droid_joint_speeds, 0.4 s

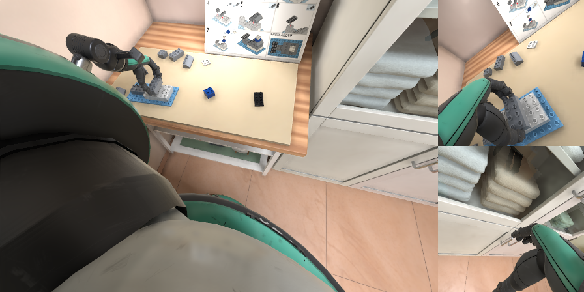R joints 97 80 -97 111 -121 58 -129, 527 -359 115, -1 0 -100, 99 -17 -1, 96, tips 15 -12 123, 21 106 124, 4 106 125, -13 107 122, -28 104 102. L joints -29 36 51 124 50 -74 11, 336 518 68, 1 -4 -100, -93 -37 0, 57, tips 15 -9 125, 24 -81 125, 6 -81 125, -10 -42 56, -22 -42 51. Torso joints 235. Base. Camera 112 39 465, 32 30 -90, 56 -82 -8

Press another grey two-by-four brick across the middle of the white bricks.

[0.00, 0.00, 0.00, 0.00, 0.00, 0.00, 0.00, 0.00, 0.000, 0.000, 0.000, 0.000, 0.000, 0.000, 0.000, 0.000, 0.000, 0.000, 0.000, 0.000, 0.000, 0.000, 0.000, 0.00, -0.01, -0.03, 0.00, -0.03, 0.03, 0.00, 0.56, 0.000, 0.000, 0.000, 0.000, 0.000, 0.000, 0.000, 0.000, 0.000, 0.000, 0.000, 0.000, 0.000, 0.000, 0.000, 0.000, 0.000, 0.000, 0.000]
